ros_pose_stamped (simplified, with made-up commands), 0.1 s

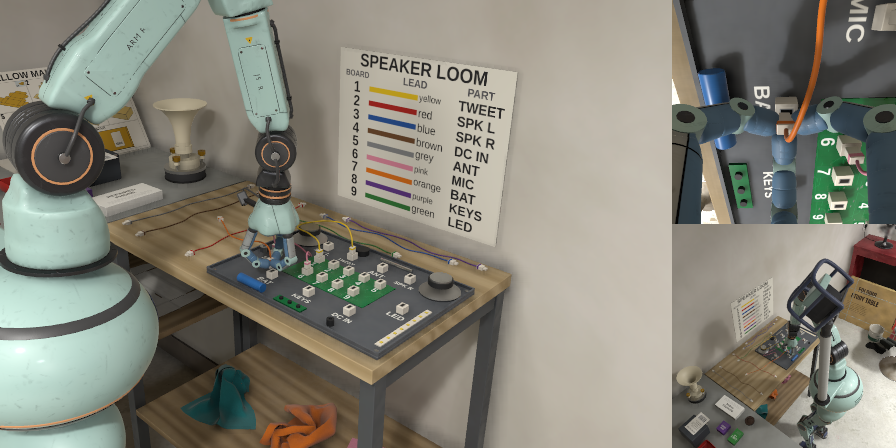R 346 -63 33, 3 10 -99, 86 -51 -3, 5, tips 0 -12 132, 12 7 132, -4 3 129. Base. Camera -412 -900 603, 69 61 -39, 67 -74 2
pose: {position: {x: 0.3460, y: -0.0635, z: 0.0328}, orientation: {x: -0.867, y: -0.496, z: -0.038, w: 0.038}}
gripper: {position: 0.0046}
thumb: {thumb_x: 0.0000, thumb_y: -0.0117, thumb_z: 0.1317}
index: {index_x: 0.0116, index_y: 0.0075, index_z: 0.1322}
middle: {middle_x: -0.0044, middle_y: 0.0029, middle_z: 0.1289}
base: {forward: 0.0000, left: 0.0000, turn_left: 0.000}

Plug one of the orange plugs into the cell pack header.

pose: {position: {x: 0.3484, y: -0.0646, z: 0.0289}, orientation: {x: -0.864, y: -0.494, z: -0.066, w: 0.063}}
gripper: {position: 0.0000}
thumb: {thumb_x: 0.0000, thumb_y: -0.0028, thumb_z: 0.1257}
index: {index_x: 0.0007, index_y: -0.0035, index_z: 0.1222}
middle: {middle_x: 0.0006, middle_y: -0.0001, middle_z: 0.1249}
base: {forward: 0.0000, left: -0.0001, turn_left: 0.000}
